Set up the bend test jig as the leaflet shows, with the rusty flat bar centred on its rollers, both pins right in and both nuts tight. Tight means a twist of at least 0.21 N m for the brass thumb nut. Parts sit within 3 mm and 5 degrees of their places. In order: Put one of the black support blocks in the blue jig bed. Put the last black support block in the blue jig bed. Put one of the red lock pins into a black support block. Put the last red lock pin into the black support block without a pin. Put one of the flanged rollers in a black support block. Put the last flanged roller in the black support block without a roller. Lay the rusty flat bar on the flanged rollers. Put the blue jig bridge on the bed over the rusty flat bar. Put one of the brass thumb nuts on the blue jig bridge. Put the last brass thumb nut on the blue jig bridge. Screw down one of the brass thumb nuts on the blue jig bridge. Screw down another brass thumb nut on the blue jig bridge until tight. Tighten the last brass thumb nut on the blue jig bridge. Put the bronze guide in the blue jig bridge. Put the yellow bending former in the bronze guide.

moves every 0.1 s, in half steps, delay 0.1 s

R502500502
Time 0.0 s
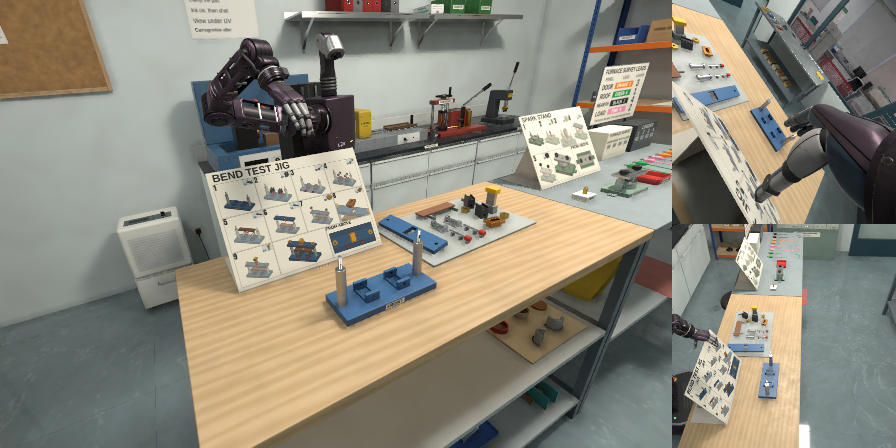C526 R472533456500600500576500435081t513490603i518589604m503590605r489590602l476588586e409522507

B499499500
B498495500
B496489500
B494484500
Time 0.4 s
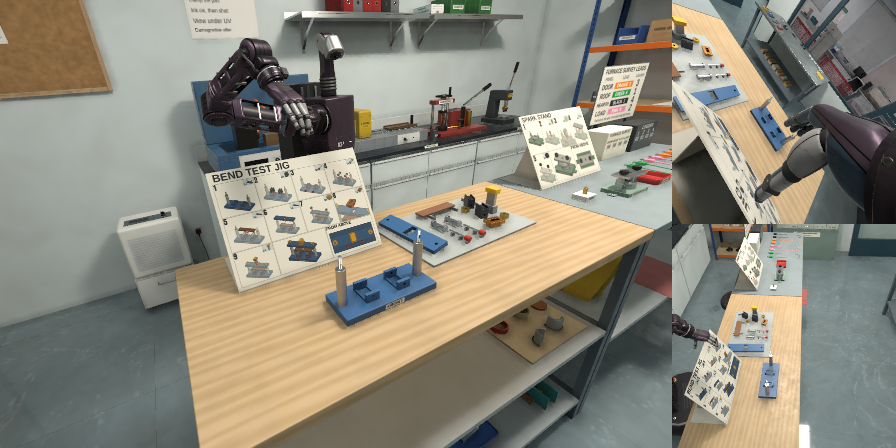C526 R471533455500600500576500435081t513490603i518589604m503590605r489590602l476588586e407522505

B491478500
B489473500
R500498502 B488469501
B486465501
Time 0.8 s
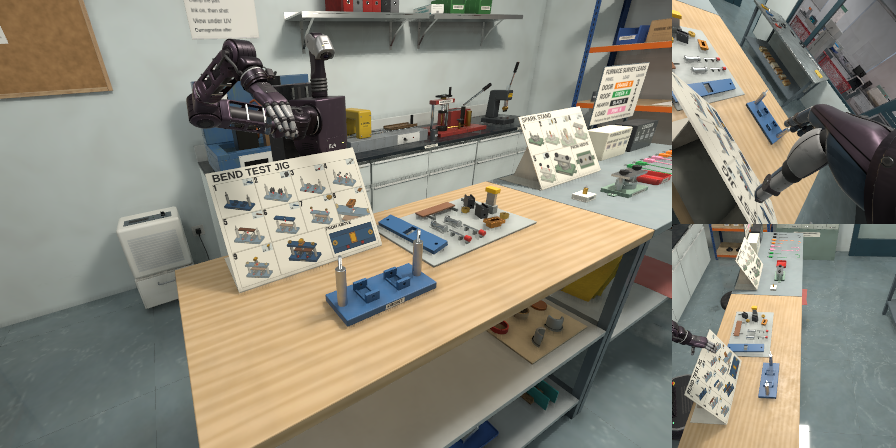C526 R460533449500600500576500436081t513490603i518589604m503590605r489590602l476588586e397522500

B484460500
B483456500
B481452500
B480449500
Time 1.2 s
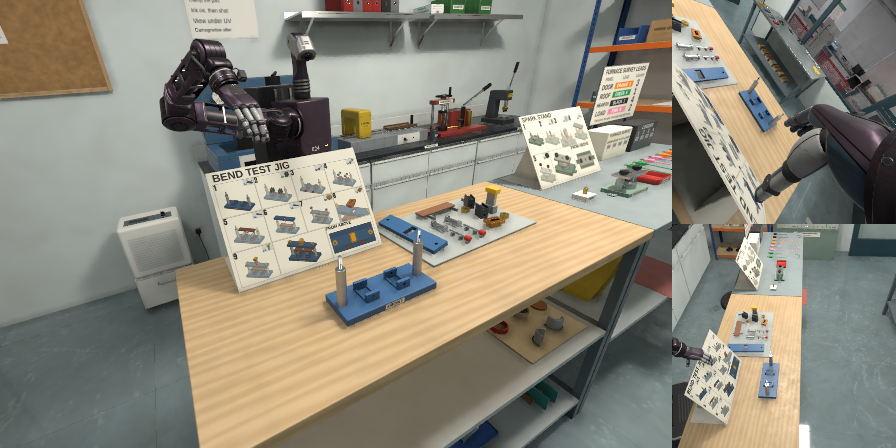C526 R443533440500600500576500436081t513490603i518589604m503590605r489590602l476588586e379522490

B479446501
B478444501
B476442500
B476441500
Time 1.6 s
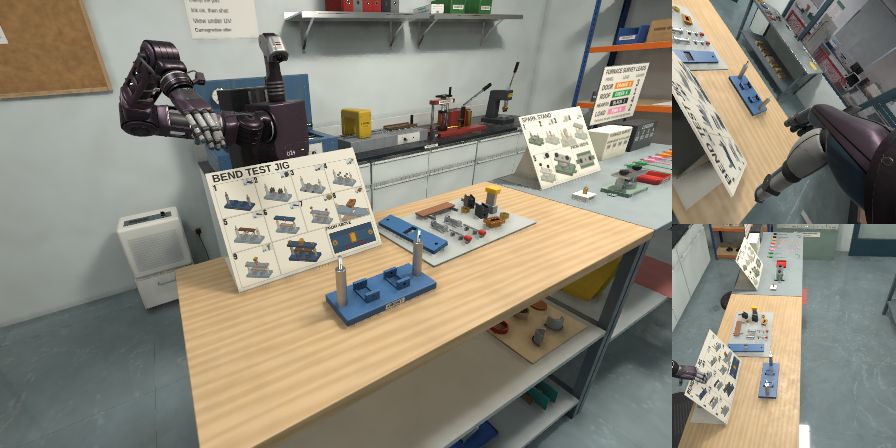C526 R420533427500600500577500436081t513490603i518589604m503590605r489590602l476588586e356522478

B476439501
B476439501
B475438500
B475439500
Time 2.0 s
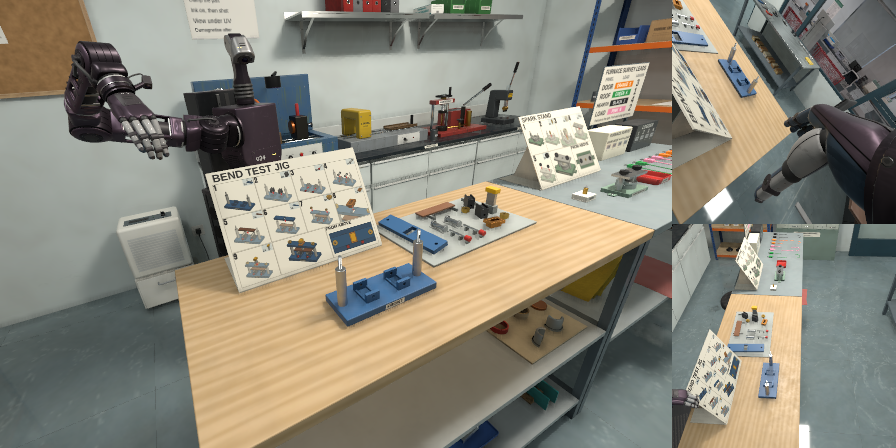C526 R395533414500600500577500436081t513490603i518589604m503590605r489590602l476588586e331522464

B476439500
B477441501
B477442501
B478445501
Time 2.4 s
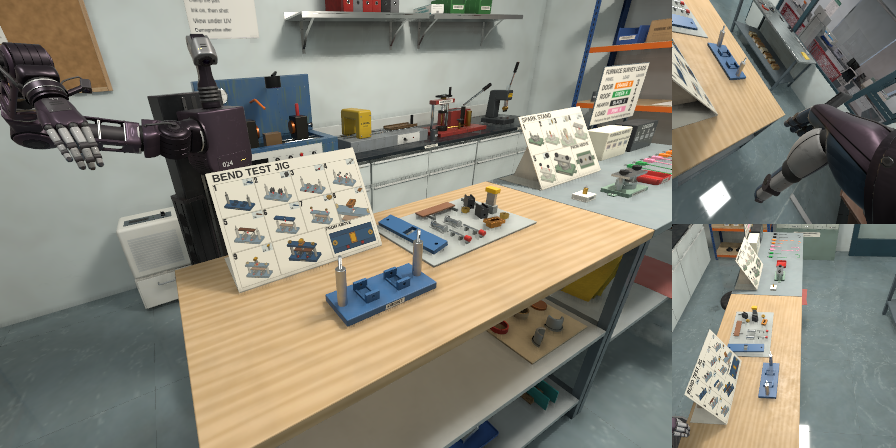C526 R371533400500600500577500436081t513490603i518589604m503590605r489590602l476588586e307522451

B479447500
B480450500
B482454500
B483458500
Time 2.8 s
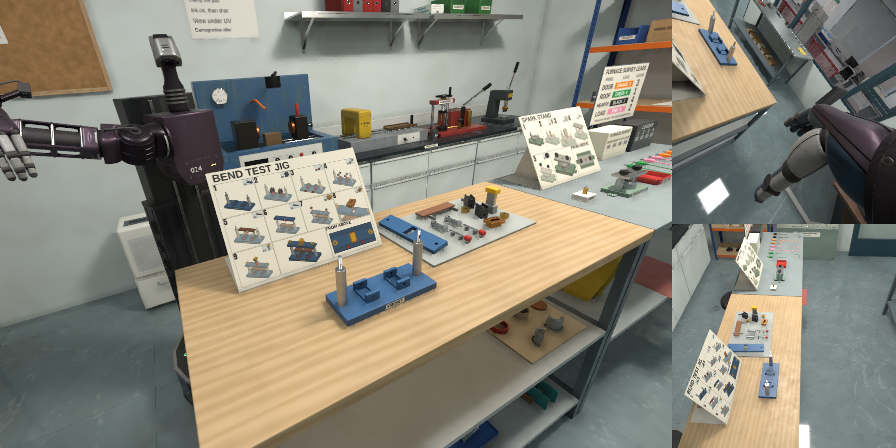C526 R350533389500600500577500436081t513490603i518589604m503590605r489590602l476588586e287522440

B484461500
B487466501
B489470501
B490475500
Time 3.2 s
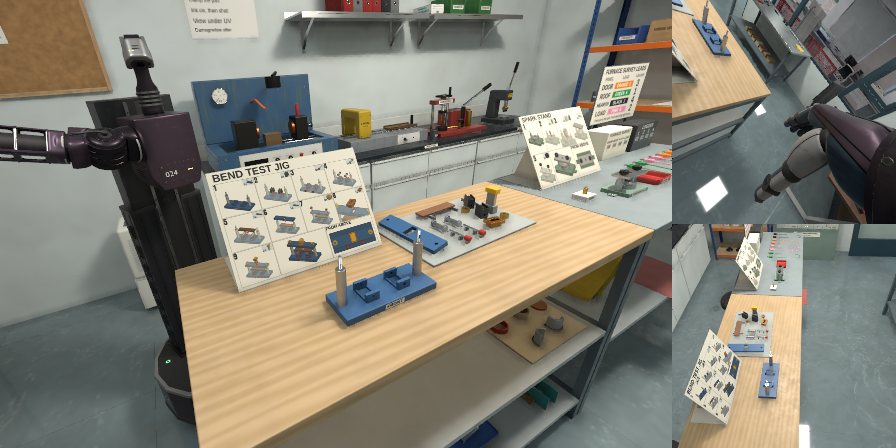C526 R336533382500600500577500436081t513490603i518589604m503590605r489590602l476588586e272522432

B492480500
B494485500
B496491500
B498496500
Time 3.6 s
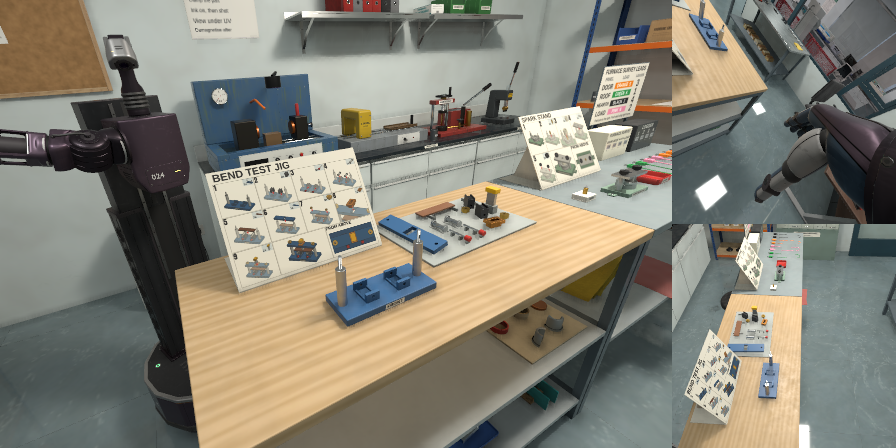C526 R329533378500600500577500436081t513490603i518589604m503590605r489590602l476588586e266522428

B499498503
B498496509
B497491516
B495487522
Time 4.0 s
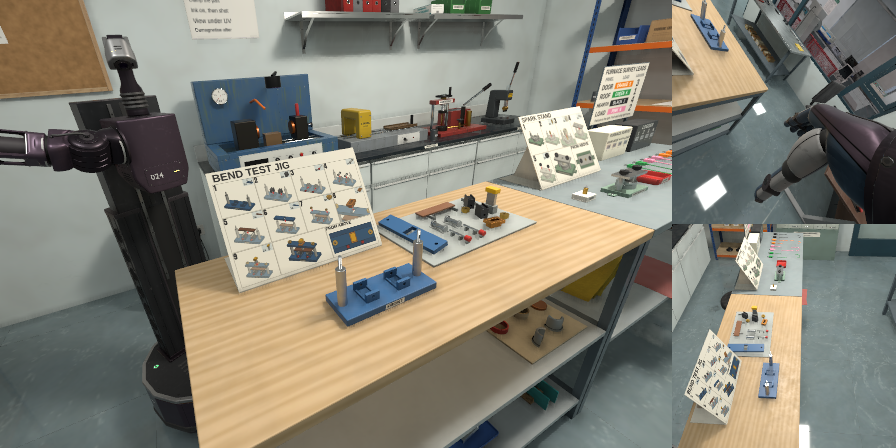C526 R332533377500600500579500438081t513490603i518589604m503590605r489590602l476588586e266522425

B494483529
B493480536
B492476542
B490473547
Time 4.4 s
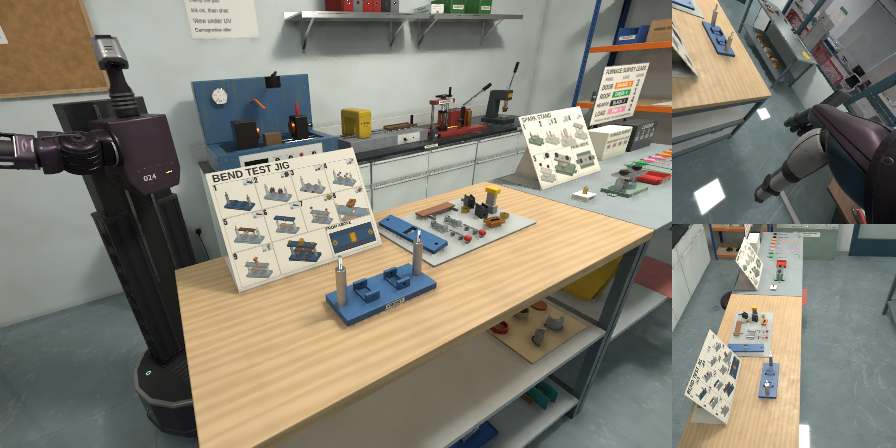C526 R338533372500600500584500446081t513490603i518589604m503590605r489590602l476588586e268522414

B489470553
B488467559
B488464563
B487461568
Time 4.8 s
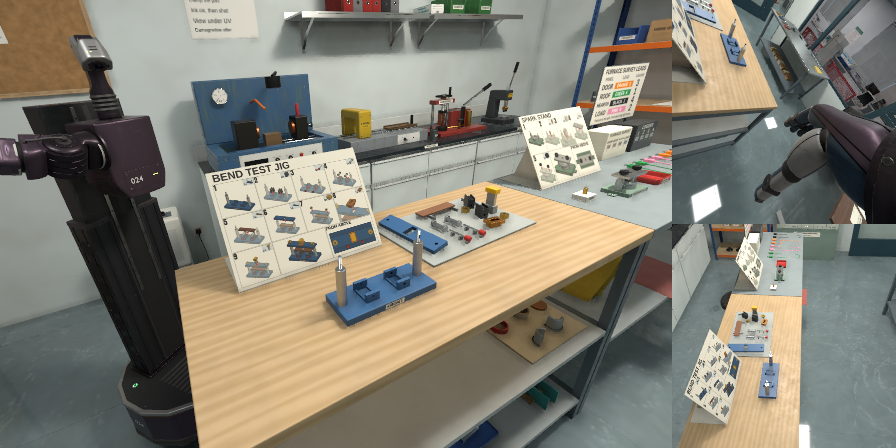C526 R350533366500600500592500462081t513490603i518589604m503590605r489590602l476588586e274522395

B487459572
B486456576
B486455577
B485454581
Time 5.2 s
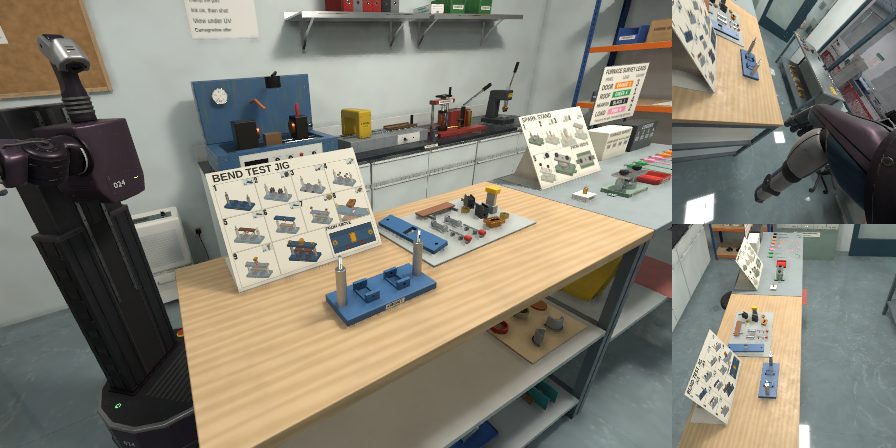C526 R367533361500600500599500483081t513490603i518589604m503590605r489590602l476588586e287522372

B485453582
B485452584
B485452584
B485452585
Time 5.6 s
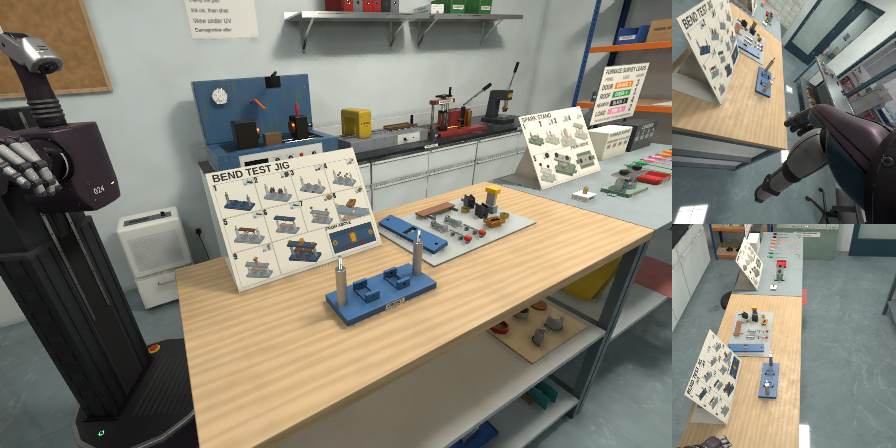C526 R386533360500600500600500509081t513490603i518589604m503590605r489590602l476588586e306522351

B485451585
B485451585
B485452583
B485453582
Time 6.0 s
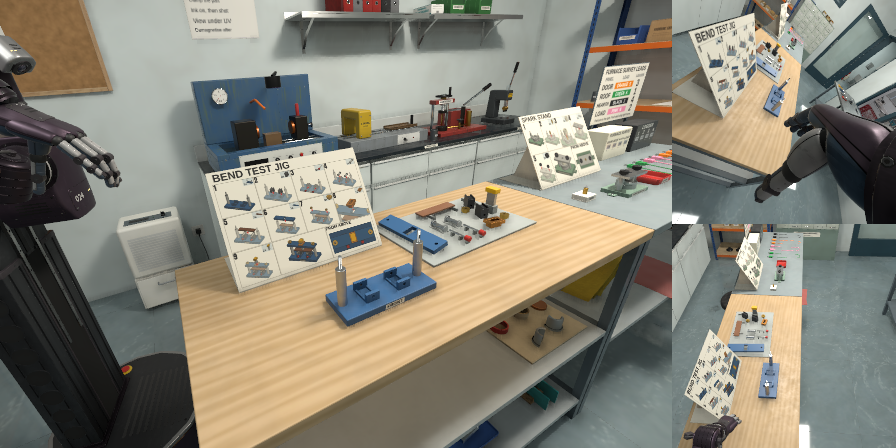C526 R406533364500600500594500533081t513490603i518589604m503590605r489590602l476588586e331522335

B485455579
B486457576
B487459573
B487461569
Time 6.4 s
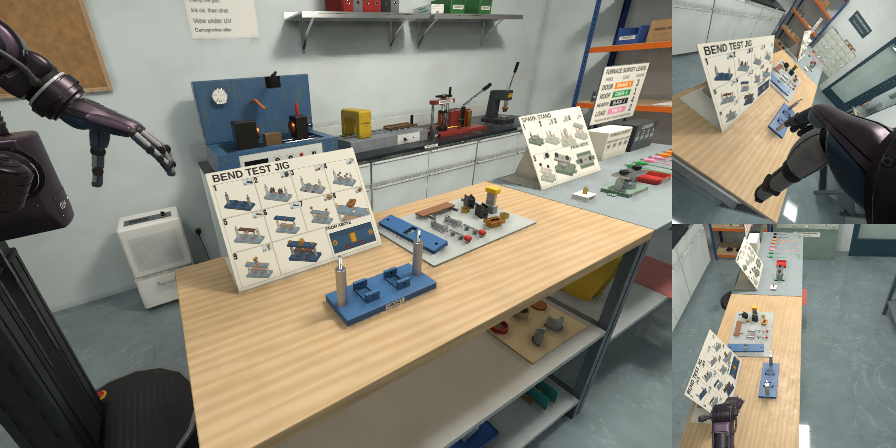C526 R422533373500600500584500554081t513490603i518589604m503590605r489590602l476588586e356522327

B488464563
B488466558
B489469553
B490472549
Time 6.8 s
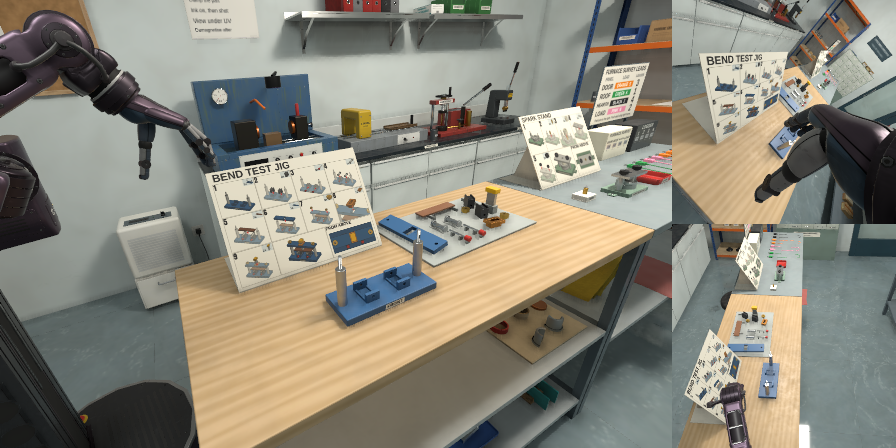C526 R434533381500600500573500568081t513490603i518589604m503590605r489590602l476588586e376522324

B492476543
B493480536
B494483530
B495487524
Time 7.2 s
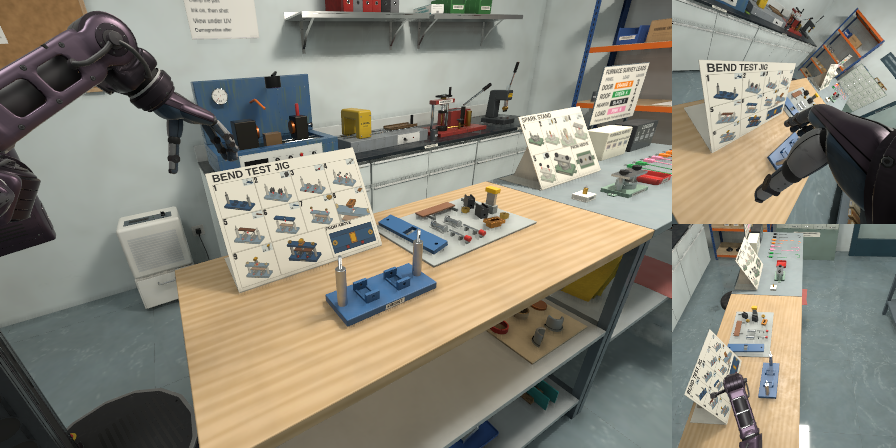C526 R440533388500600500565500576081t513490603i518589604m503590605r489590602l476588586e389522325

B496491517
B498495510
B499497504
B498496500
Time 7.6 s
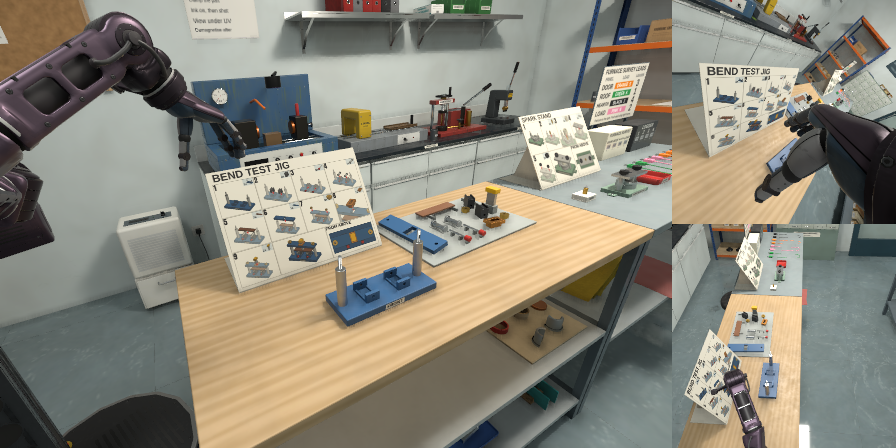C526 R442533390500600500562500578081t513490603i518589604m503590605r489590602l476588586e393522325

B496491499
B494485500
B492479500
B489474500
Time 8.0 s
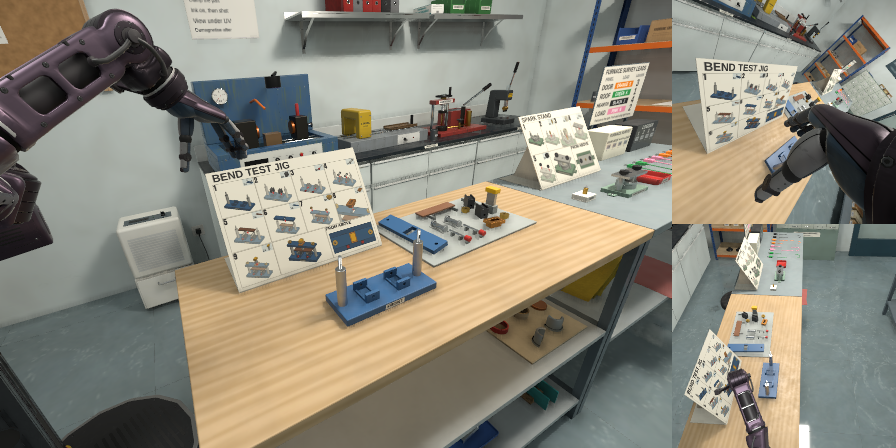C526 R445533385500600500562500578081t513490603i518589604m503590605r489590602l476588586e396522320

B487468500
B485463500
B484459500
B482455500
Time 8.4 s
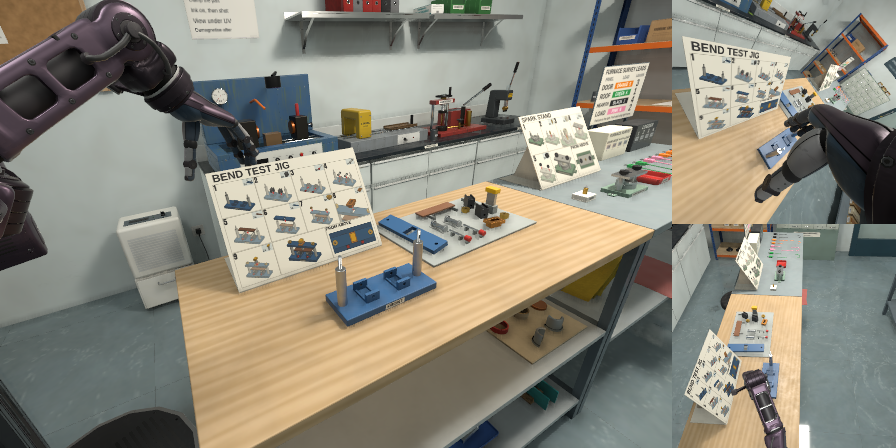C526 R453533370500600500562500578081t513490603i518589604m503590605r489590602l476588586e405522305

B480452500
B478448500
B478445500
B477443500
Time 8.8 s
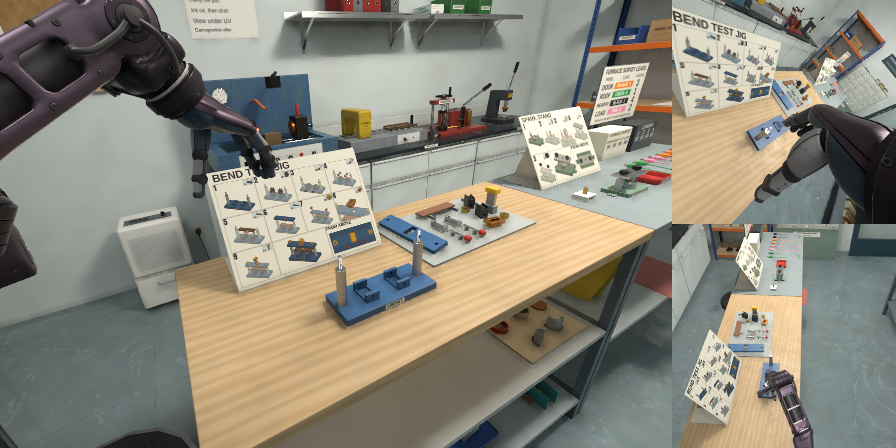C526 R465533349500600500562500578081t513490603i518589604m503590605r489590602l476588586e416522284

B477441500
B476440500
B475439500
B475439500
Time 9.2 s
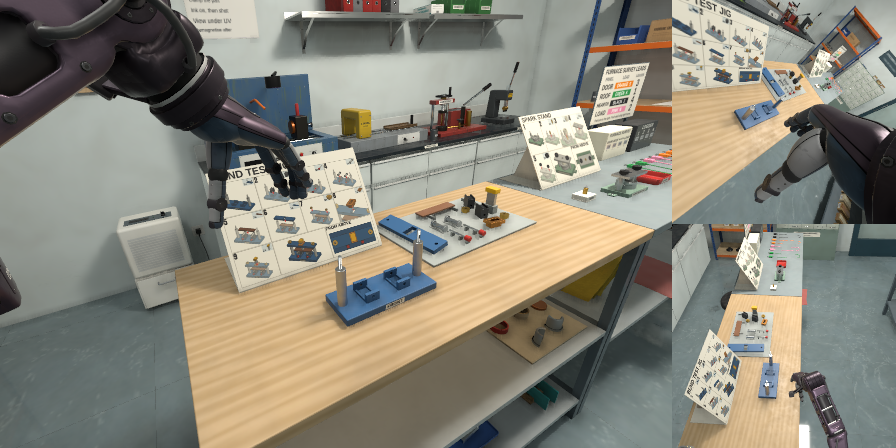C526 R479533325500600500562500578081t513490603i518589604m503590605r489590602l476588586e430522260

B475439500
B476441500
B477443500
B478445500
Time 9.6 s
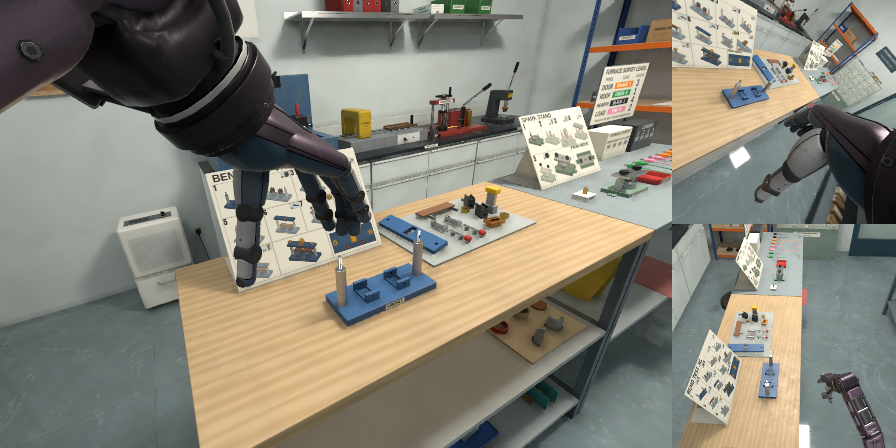C526 R492533301500600500562500578081t513490603i518589604m503590605r489590602l476588586e444522236

B479448500
B480452500
B482455500
B484459500
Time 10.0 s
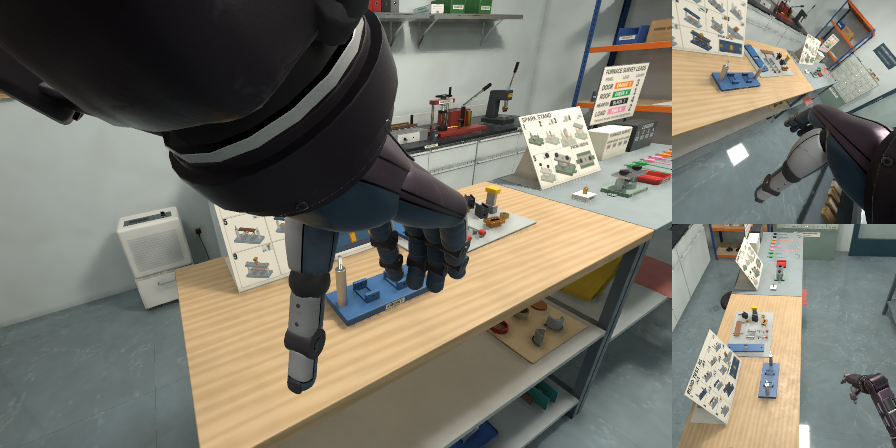C526 R504533281500600500562500578081t513490603i518589604m503590605r489590602l476588586e455522216

B485463500
B487469500
B489474500
B491479500
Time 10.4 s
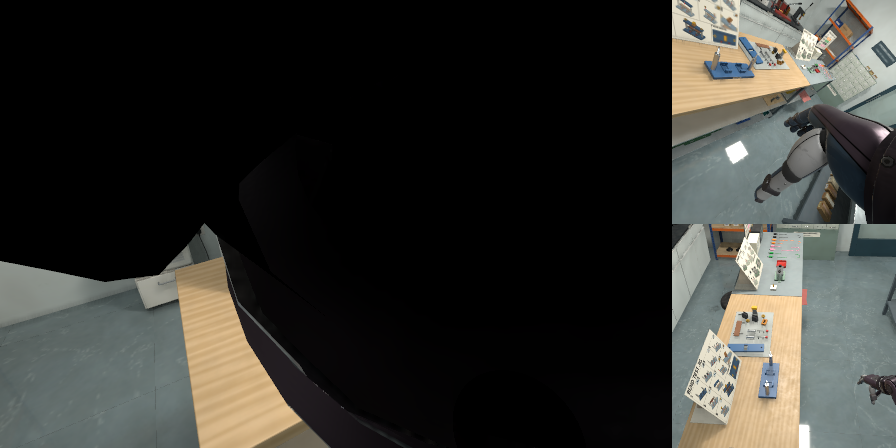C526 R511533267500600500562500578081t513490603i518589604m503590605r489590602l476588586e463522203

B494484500
B497490500
hold
B499498503
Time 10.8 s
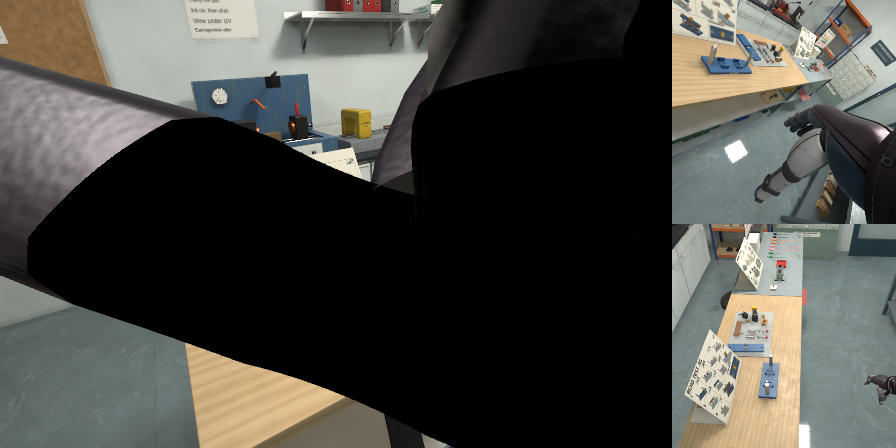C526 R514533263500600500562500578081t513490603i518589604m503590605r489590602l476588586e465522199

B498495509
B496491517
B494486524
B493482530
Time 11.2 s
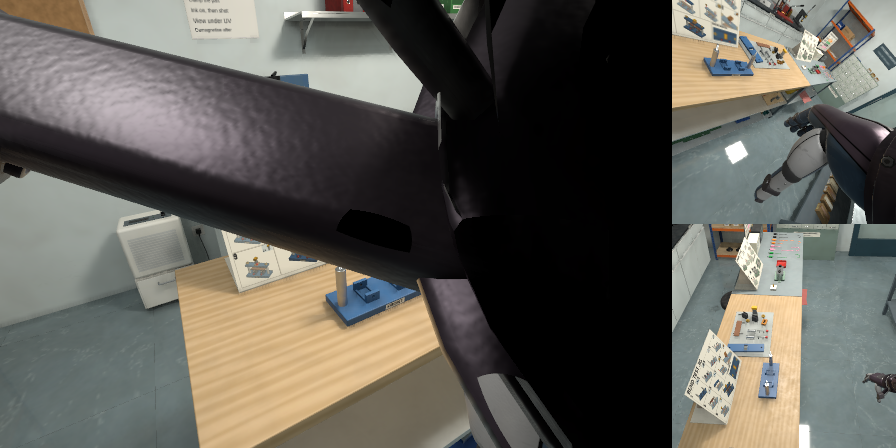C526 R516533266500600500558500581081t513490603i518589604m503590605r489590602l476588586e470522199

B492479536
B491475543
B490472549
B489468555
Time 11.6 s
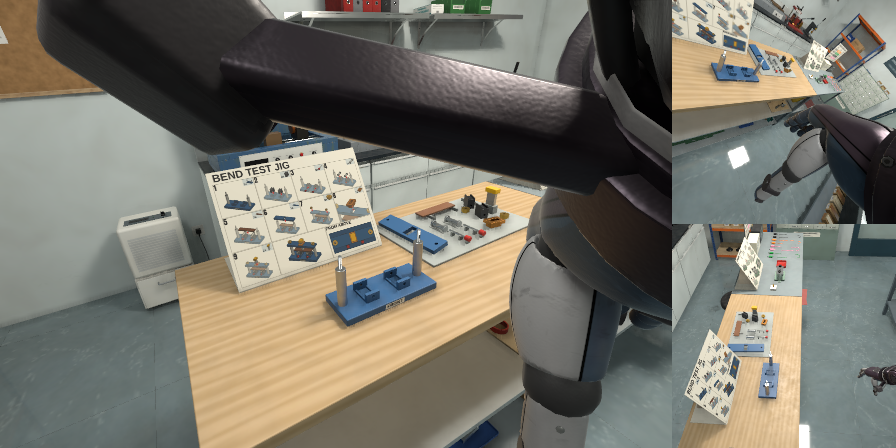C526 R521533274500600500548500588081t513490603i518589604m503590605r489590602l476588586e484522202

B489466559
B488462564
B487460568
B485457574
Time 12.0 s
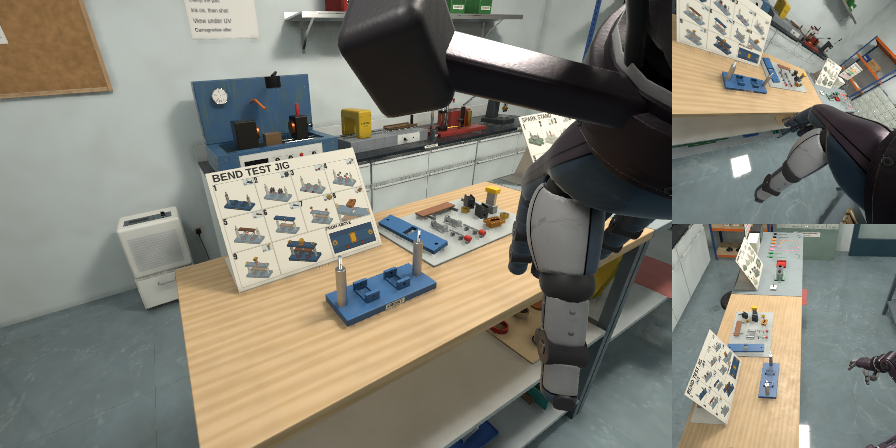C526 R527533288500600500530500595081t513490603i518589604m503590605r489590602l476588586e505522210

B485456576
B485453579
B485452581
B484451584
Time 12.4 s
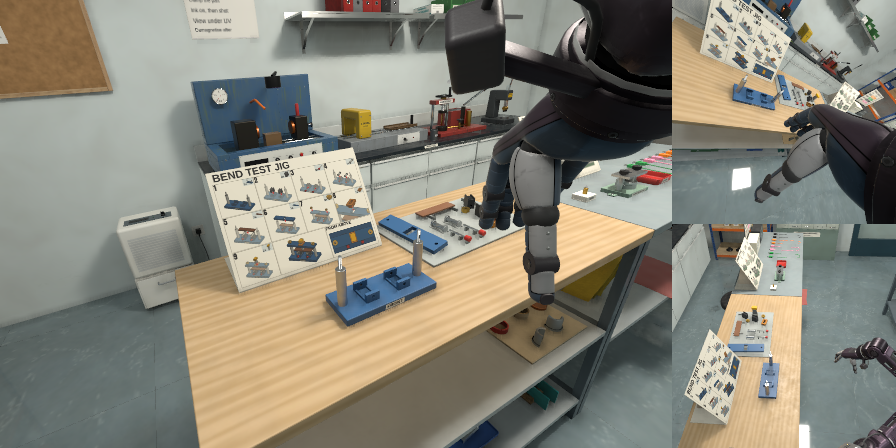C526 R531533306500600500507500600081t513490603i518589604m503590605r489590602l476588586e528522225

B484451584
B484450585
B485450584
B485451584
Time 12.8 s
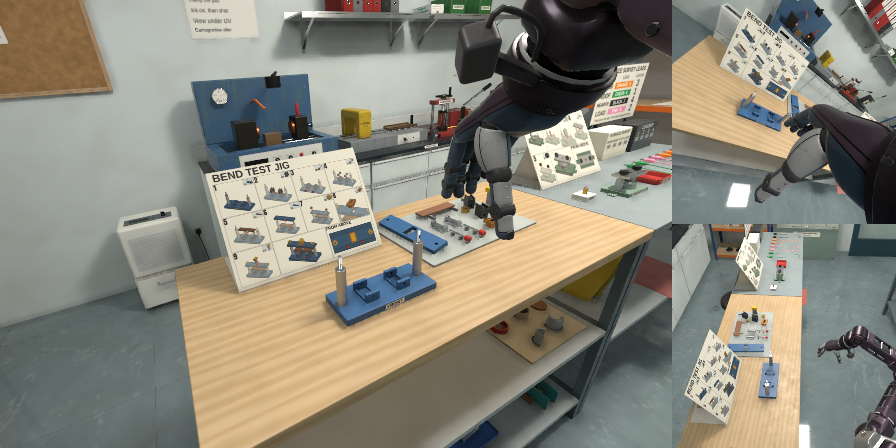C526 R531533325500600500482500598081t513490603i518589604m503590605r489590602l476588586e548522247

B485451584
B485453581
B485453581
B485455577
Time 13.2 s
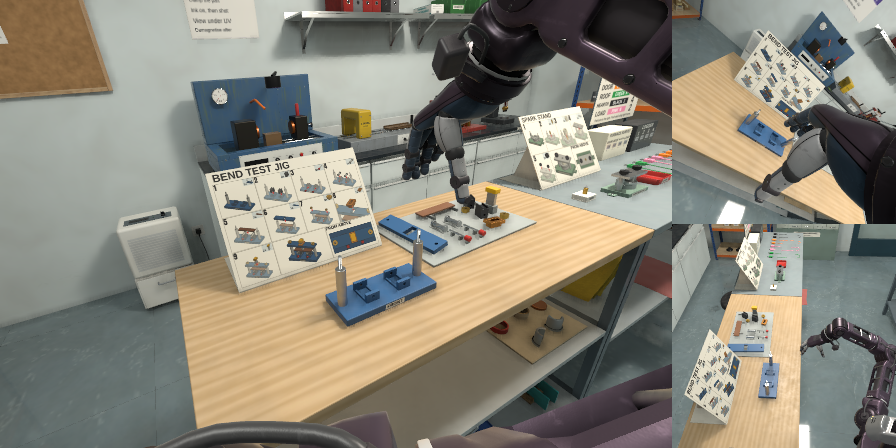C526 R525533344500600500458500591081t513490603i518589604m503590605r489590602l476588586e561522272

B485456575
B486459570
B487462565
B488464561
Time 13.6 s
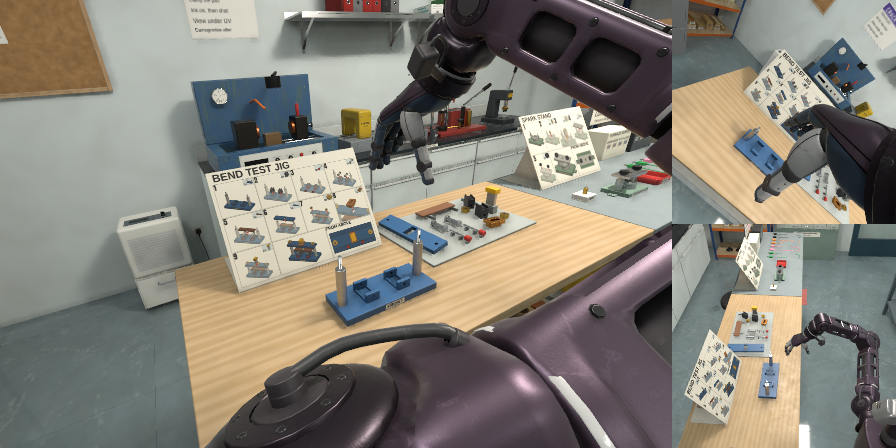C526 R517533359500600500440500580081t513490603i518589604m503590605r489590602l476588586e567522296

B489468555
B490470551
B491474545
B492477539
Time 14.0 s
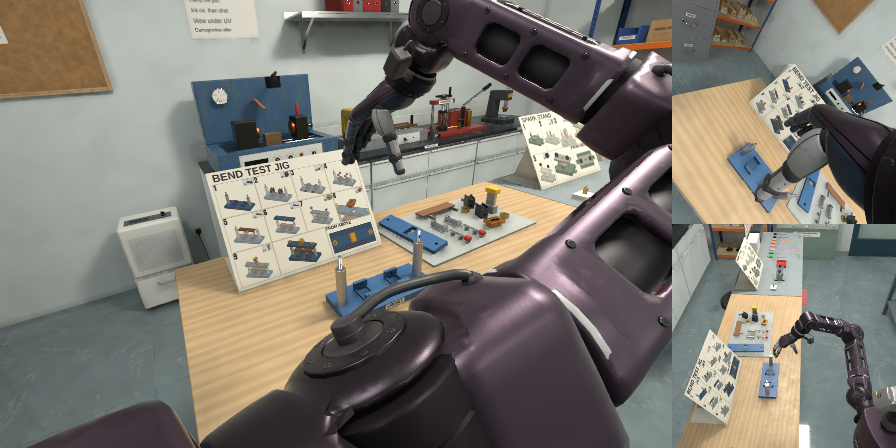C526 R509533368500600500428500569081t513490603i518589604m503590605r489590602l476588586e569522313

B493481533
B494485526
B496490519
B497494512
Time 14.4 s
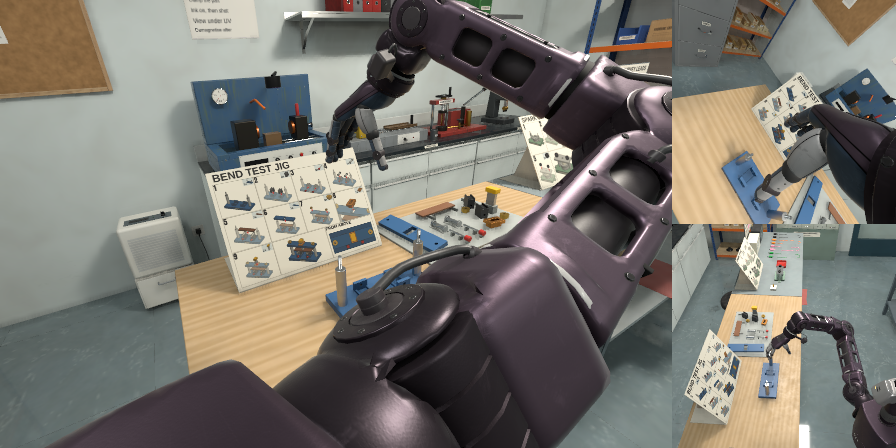C526 R504533373500600500423500563081t513490603i518589604m503590605r489590602l476588586e568522323

B499497505
B499497501
B497494500
B494489501
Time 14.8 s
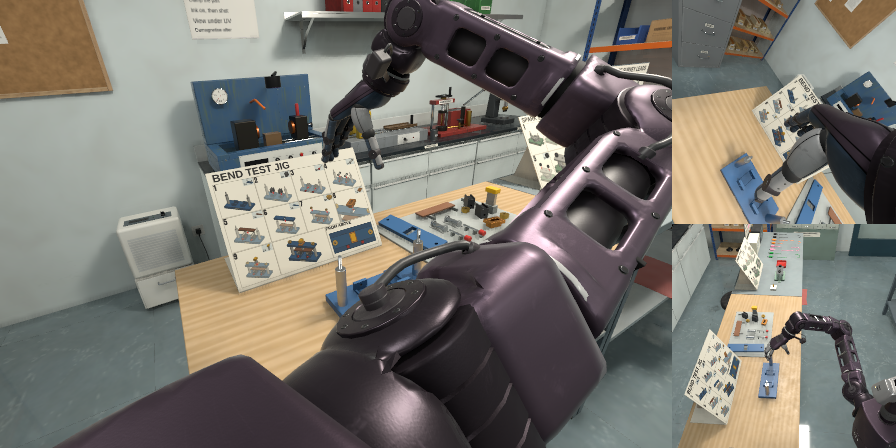C526 R504533373500600500422500563081t513490603i518589604m503590605r489590602l476588586e569522324

B492485502
B490480503
B488476504
B486472504
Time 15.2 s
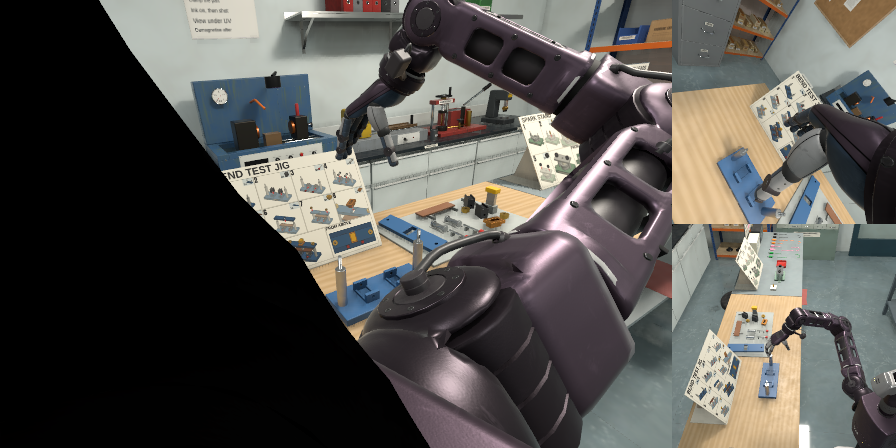C526 R512533377500600500421500562081t513490603i518589604m503590605r489590602l476588586e577522329

B484468504
B482463505
B480459506
B478456506
